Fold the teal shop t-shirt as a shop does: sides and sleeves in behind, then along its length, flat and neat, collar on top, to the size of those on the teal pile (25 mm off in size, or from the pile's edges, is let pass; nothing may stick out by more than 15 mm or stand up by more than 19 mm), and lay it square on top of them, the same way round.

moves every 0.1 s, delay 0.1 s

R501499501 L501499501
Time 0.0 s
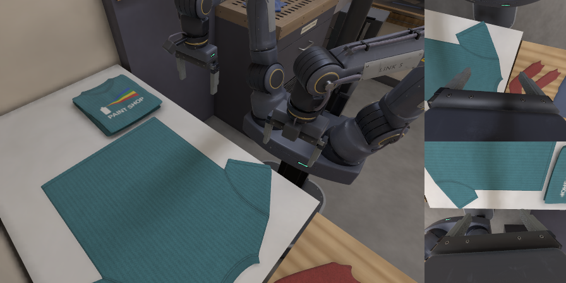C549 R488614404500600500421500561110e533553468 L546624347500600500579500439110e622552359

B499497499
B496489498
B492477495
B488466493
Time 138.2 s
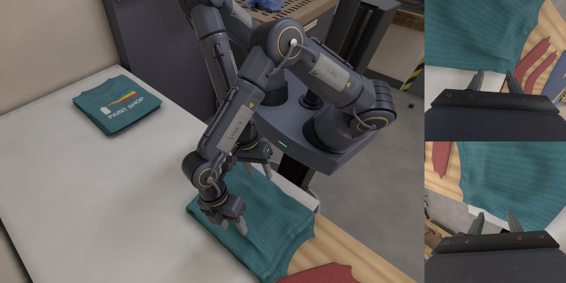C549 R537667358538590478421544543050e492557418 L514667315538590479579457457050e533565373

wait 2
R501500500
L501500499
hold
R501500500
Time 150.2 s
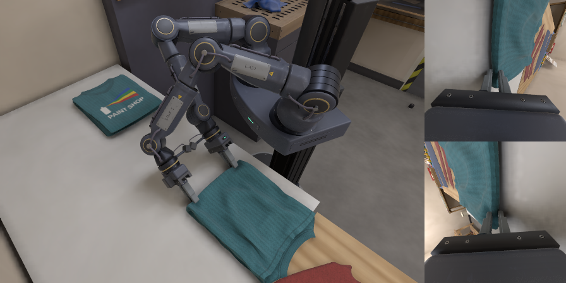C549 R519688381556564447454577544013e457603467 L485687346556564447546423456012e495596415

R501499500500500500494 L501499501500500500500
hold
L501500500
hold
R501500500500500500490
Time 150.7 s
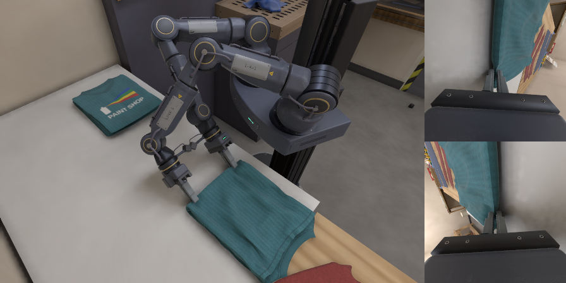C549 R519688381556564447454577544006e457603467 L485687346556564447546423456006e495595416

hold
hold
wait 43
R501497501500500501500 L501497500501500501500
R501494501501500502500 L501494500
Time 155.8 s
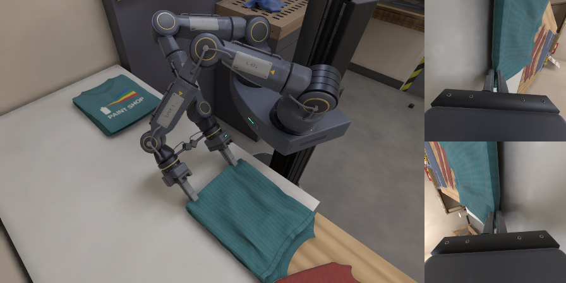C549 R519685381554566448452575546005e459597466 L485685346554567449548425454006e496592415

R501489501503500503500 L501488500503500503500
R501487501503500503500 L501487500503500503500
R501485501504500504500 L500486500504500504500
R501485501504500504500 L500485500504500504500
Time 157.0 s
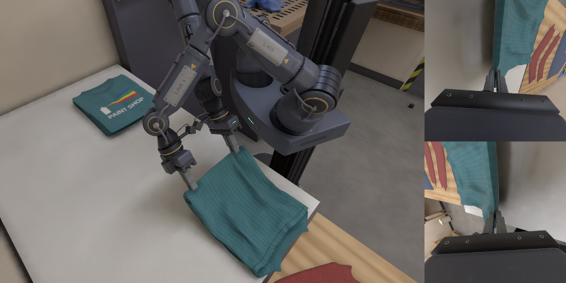C549 R519666382539584462439555558005e478561457 L484666347540584462561445442005e506566409

R501480500506500507500 L501480500506500507500
R501480501506500507500 L501479500506500507500
R500479501507500507500 L501479500506500507500
R500479501507500507500 L501479501506500507500
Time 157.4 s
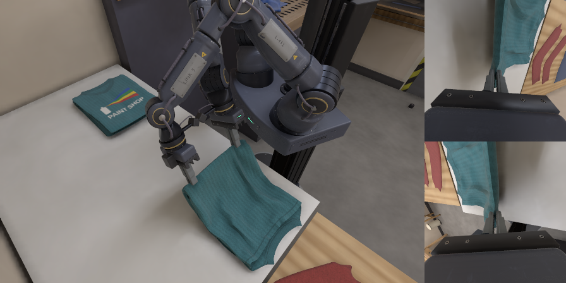C549 R519657382531590470434543562005e489551456 L484657347531590470565457438005e513555404

R500480501506500507500 L501480501506500507500
R501481501506500507500 L500480500507500506500
R501482501506500506500 L500481500506500506500
R501482501506500506500 L501482500506500506500
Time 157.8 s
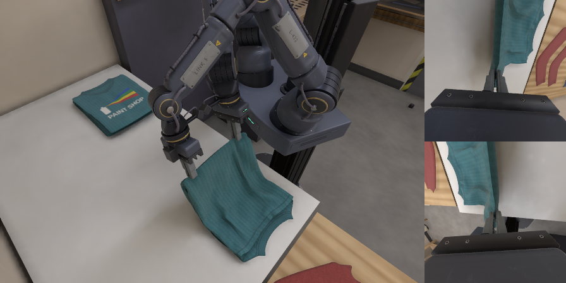C549 R519649382522595479431530566005e499544456 L484649347522595479569469434005e521546399

R500483501506500506500 L501483501505500506500
R500484501505500506500 L501484501505500506500
R501486501504500505500 L500485501505500505500
R501488502504500504500 L500488501504500504500
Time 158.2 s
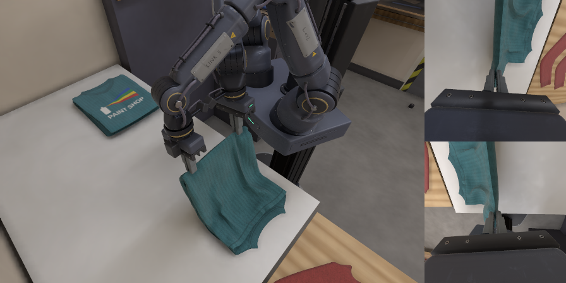C549 R518642382513598487429519568004e505540455 L484642346514598487571481432005e529540393

R500492501 L500492501
R500497501501500501500
hold
hold
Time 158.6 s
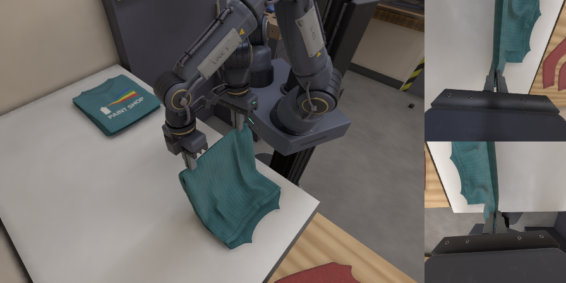C549 R518639382510599491428514568004e508540455 L484639346510599490572486432005e532538391

hold
L501499501500500501500
hold
hold
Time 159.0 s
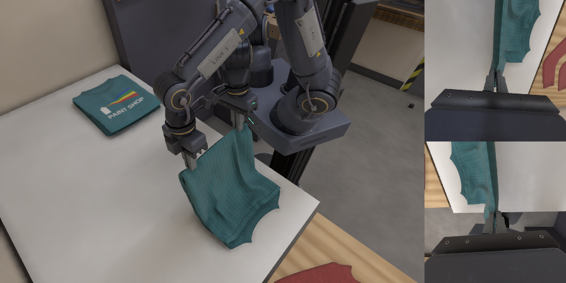C549 R518639382510599491428514568004e508540455 L484639346510599490572486432005e532538391

hold
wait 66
Le502498491
R501498501e496501500 Le506497486
R501494501501500501500 L501494501501500501500
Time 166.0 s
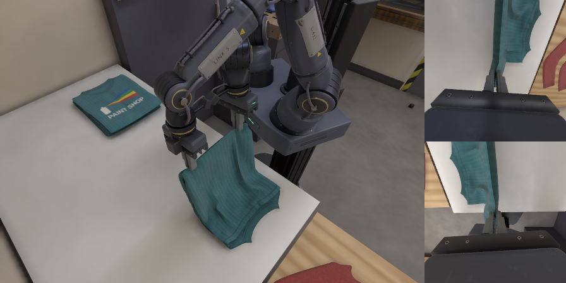C549 R518639382510599490428514568004e508539455 L484639347510599490572486432005e533538390

R500489501502500502500 L501488501502500502500
R501485502502500503500 L500484502502500503500
R501483502503500503500 L500483502503500503500
R500483502503500503500 L500482502503500503500
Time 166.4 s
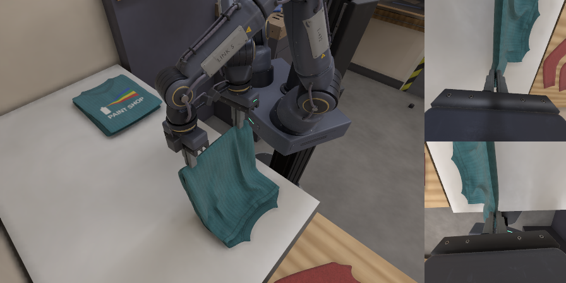C549 R518635382507599492428511569004e509539455 L485635347507599493572489431005e537536386

R499482501503500503500 L500482501503500503500
R499481502503500503500 L499481502503500504500
R499480503503500504500 L499480503503500504500
R498480504503500504500 L498480503503500504500
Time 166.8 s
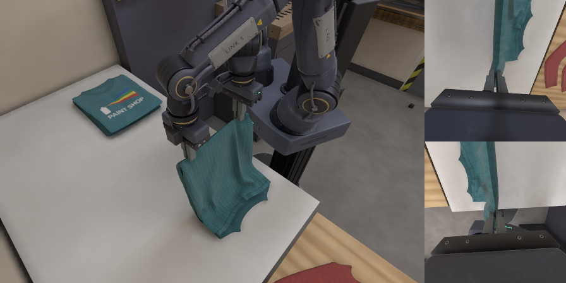C549 R518627383503600497428504569004e511537456 L484627347503600497572496431005e543533384

R498480504504500504500 L498479503504500504500
R498480503504500504500 L498480504504500504500
R498480504504500504500 L498479504504500504500
R498480505504500504500 L497479505504500504500
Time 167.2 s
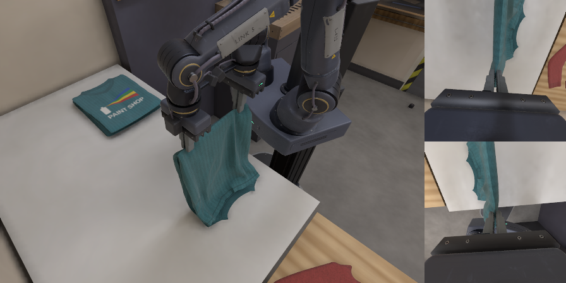C549 R517619384497600502428497569004e514536457 L483619348497600503572504431005e549531382

R497479505504500505500 L497479505504500504500
R496479505504500505500 L496480505504500505500
R496481505505500505500 L497481505504500505500
R496482506505500505500 L496481506504500505500
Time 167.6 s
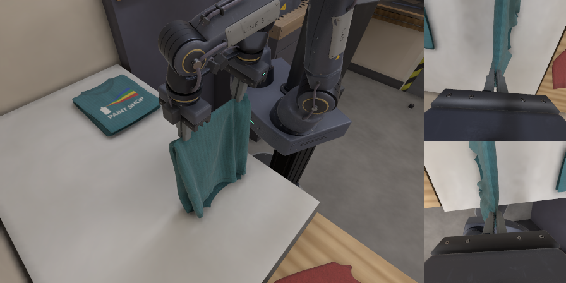C549 R515610385491599508428488568004e517535457 L481611349491599509572513432005e553530380

R496482506505500505500 L495481507505500505500e510499491
R495482507504500505500 L494482508505500505500e509500490
R493483508505500505500 L494483507505500505500
R491483511505500506500 L491483510505500506500
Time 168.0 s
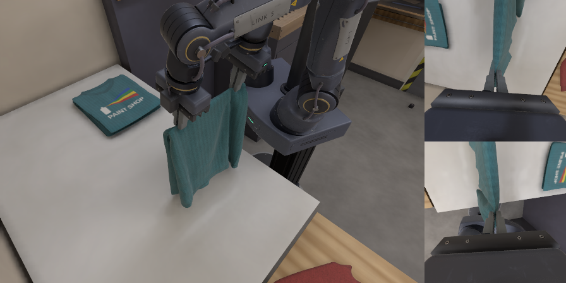C549 R513603387484598515429478567004e519535456 L479603352484597515571522433005e558530377

R489483512505500506500 L489482512505500506500e505501494
R487483515505500506500 L487482515505500505500e502501494
R485483516505500505500 L485483516505500506500
R484484517505500505500 L484484517505500506500
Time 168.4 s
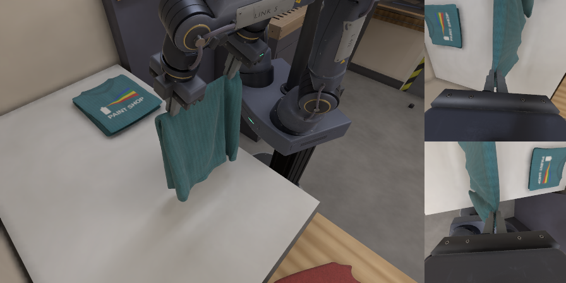C549 R508596392476595522431468565004e520534457 L475596356476595523569533435004e560530374

R482484519505500506500 L482484519505500506500
R481486520505500506500 L481485519505500506500
R480488521506500506500 L480487520505500506500
R480489521506500506500 L480489521505500506500
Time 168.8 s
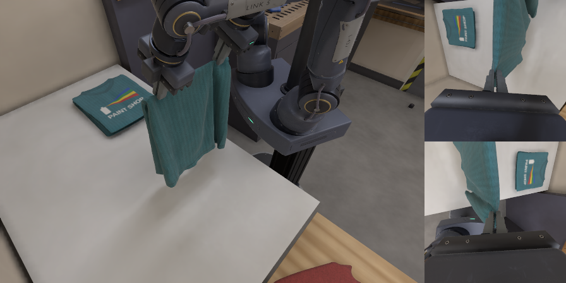C549 R501589399469591529434458562004e520533461 L467589363469590529566543438004e558530375

R480491521505500506500 L480491521505500506500
R480494521505500506500 L480493521505500506500
R480495521505500505500 L480495521505500505500
R479496521505500505500 L479496521505500505500
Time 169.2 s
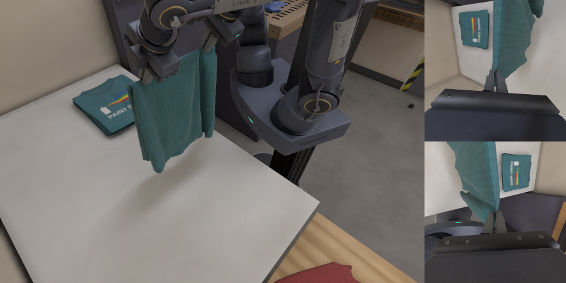C549 R492586408462585536438448559004e520532465 L458586372462585536562552441004e555531376

R477497522505500506500 L478497522505500506500
R477498523505500506500 L477497523505500506500
R477498524505500505500 L476497525505500506500
R475498525504500505500 L475497525504500505500
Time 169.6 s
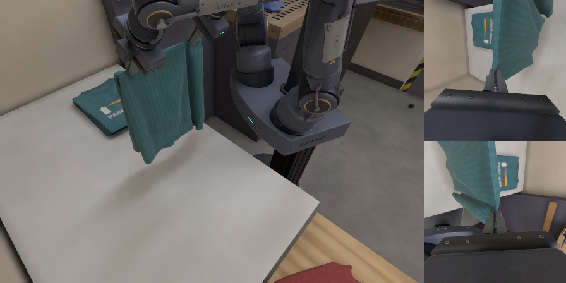C549 R482585417456579542442439554004e519531470 L448585381456579542557561445004e550532377

R476498524504500505500 L476498524504500505500
R476498525504500505500 L476498525505500505500
R476498525505501505500 L476497525505500505500e483506509
R476498524504500505500 L476498524504500505500
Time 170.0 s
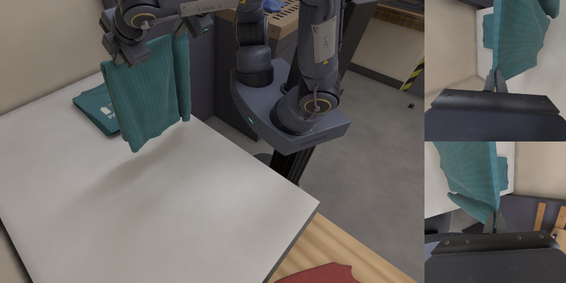C549 R471585427451573547447432550004e517530476 L438584391451573547553568450004e543534379

R477499523504500504500 L477498523503500505500
R479499522503500504500 L479499521503500504500
R480499520503500504500 L479498520503500504500
R479499520503500504500 L479499521504500504500
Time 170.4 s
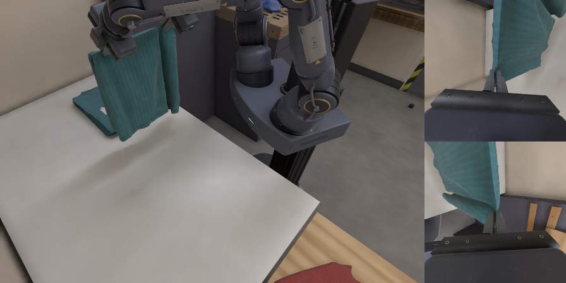C549 R461584437447568551451426547004e516529480 L427584401446568551549574453004e536537383

R480499520503500503500 L481499520503500504500
R481499519503500503500 L481499519503500503500
R482499519503500503500 L482498519503500503500
R483499518503500503500 L483499517503500503500
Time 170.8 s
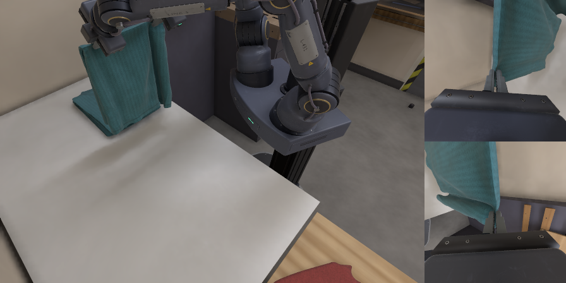C549 R452584445444563553454422543004e515529484 L418584410444563554545578457004e529540385

R483499517502500503500 L483499517502500503500
R484499516502500503500 L484499516502499503500
R484499516502500503500 L484499516502500503500
R485498515502500503500 L485498516502500503500
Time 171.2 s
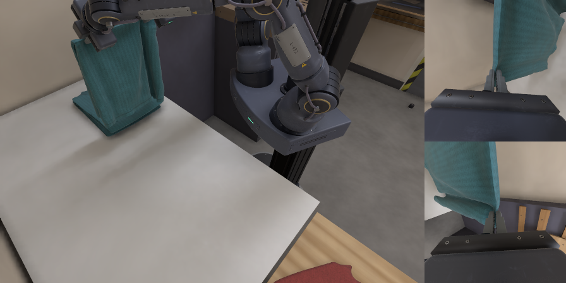C549 R444584453441559556457419541004e515530487 L411584417441559556542581459004e524544388

R486499514502500502500 L486498514502500502500
R487499514502500502500 L487498514502500502500
R488499513 L488499513502500502500
R489498511501500502500 L489499512
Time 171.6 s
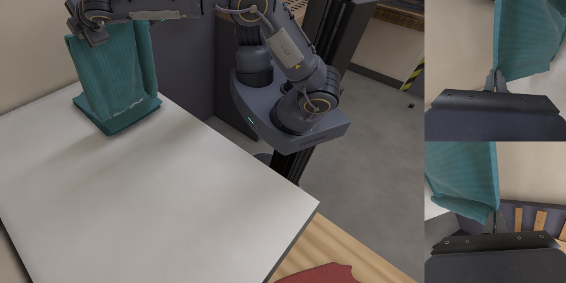C549 R438584459440556557460417538004e514530489 L404584423440556557540583461004e518549391

R490499511501500502500 L490499511501500502500
R490499510502500502500 L490499510501500502500
R491499509 L491499509
R495499505 L496499505501500501500
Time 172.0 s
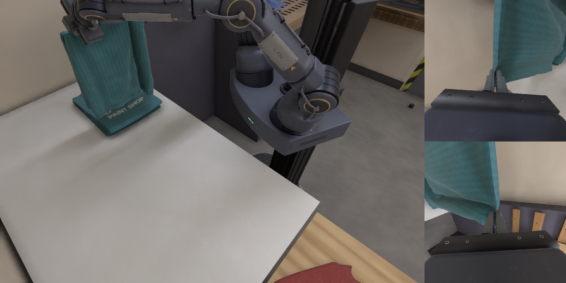C549 R432584464439553558461415537004e513530490 L399584428439553558538585463004e513553393

L500499502
R502498500
hold
hold
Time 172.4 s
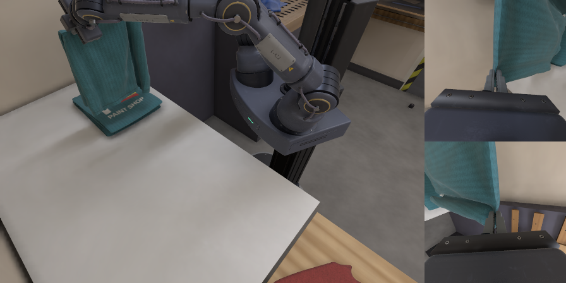C549 R431584466439553558462415537004e513530491 L397584430438553559538585464004e512555394

hold
L502498499
R503498499
hold
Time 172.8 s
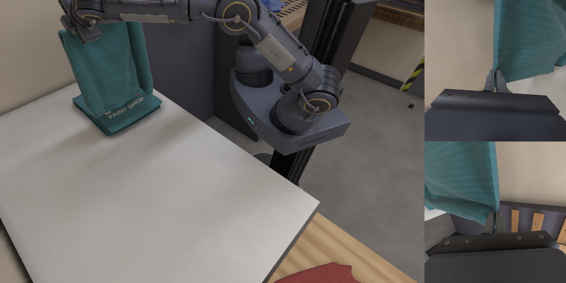C549 R431584466439553558462415537004e513530491 L397584430438553559538585464004e512555394

hold
hold
hold
hold
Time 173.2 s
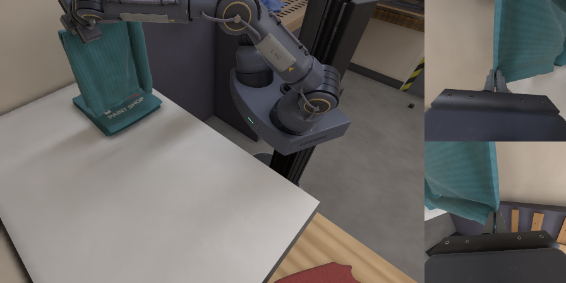C549 R431584465438553558462415537004e513530491 L397583430438553559538585464004e512555394

hold
hold
hold
hold
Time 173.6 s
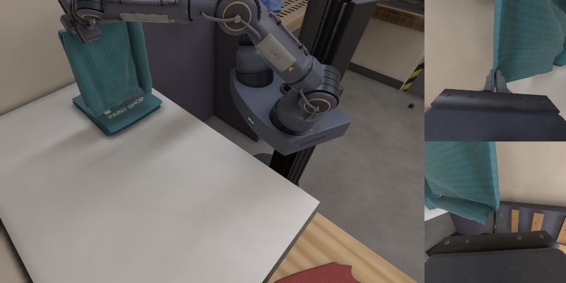C549 R431584465438553558462415537004e513530491 L397583430438553559538585464004e512555394

hold
hold
hold
hold
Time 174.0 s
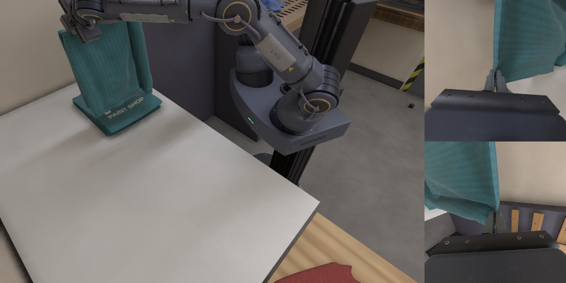C549 R431584465438553558462415537004e513530491 L397583430438553559538585464004e512555394

hold
hold
hold
R501499500498500497500
R501499500497500494500
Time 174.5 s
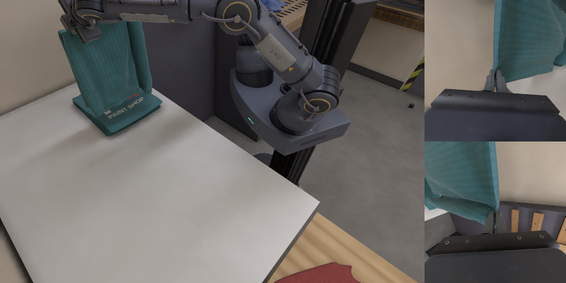C549 R431584465438553558462415537004e513530491 L397583430438553559538585464004e512555394

R502499500496500492500
R502499500495500490500
R502499500494500489500
R502499500493500488500 L501499499
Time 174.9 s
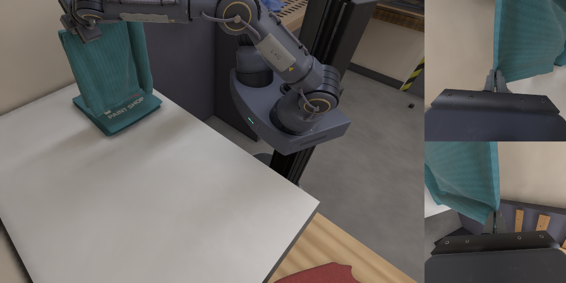C549 R431584466445563555452423542004e513530492 L397583430438553559538585464004e512555394

R501499500493499487500
R501499500493499486500
R502499500493499486500
R502499500492499486500
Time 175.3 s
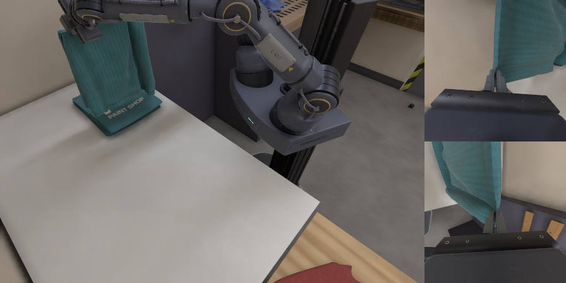C549 R431584466458578547438438549004e511531493 L397584430438553559538585464004e512555394

R502499500492499486500
R502499501492499486500 L502499500500499500500
R502499500493498487500
R502500500493498488500 L502499499500500500500
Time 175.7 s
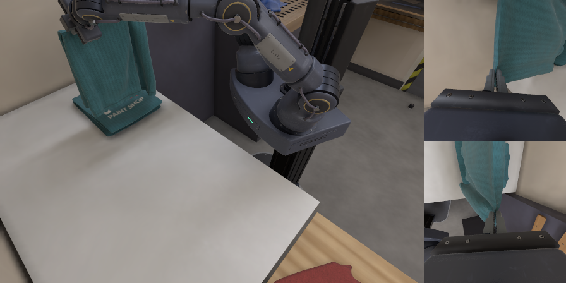C549 R431584466476590536427459554004e508532493 L397584430438553558538585464004e512555394

R502500500493498489500
R501499500494498489500
R501499500495499491500
R502499500496499493500
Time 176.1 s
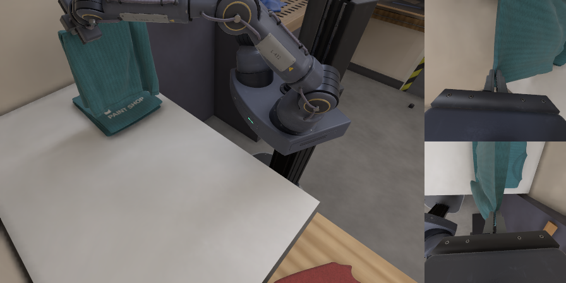C549 R431584466490596526419477555004e503534492 L397584430438553558538585464004e512555394

R502499500497499496500
R502499500
hold
hold
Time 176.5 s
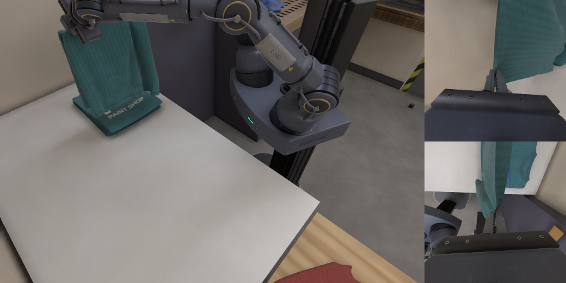C549 R431584466497598521418486555004e501535492 L397584430438553558538585464004e512555394

hold
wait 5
R502499500503500502500
R502499500506501505500
R502499499508502507500
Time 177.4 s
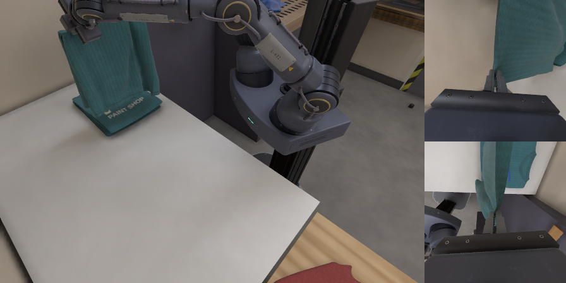C549 R431584466496597523418484555004e502535492 L397584430438553558538585464004e512555394

R502499499509502508500
R502499500510502509500
R502498500510502510500
R501498500511502511500
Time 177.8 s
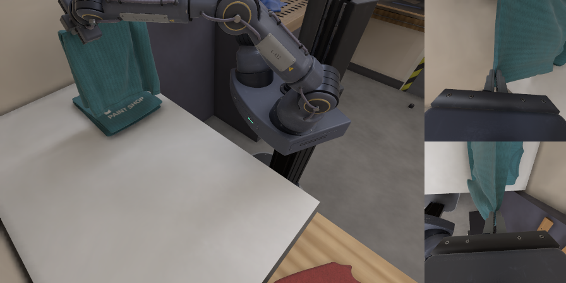C549 R431584466486592536422468554004e504534490 L397584430438553558538585464004e512555394

R501499500512502511500
R502499499512503511500
R502499499512503512500
R502499500512503512500
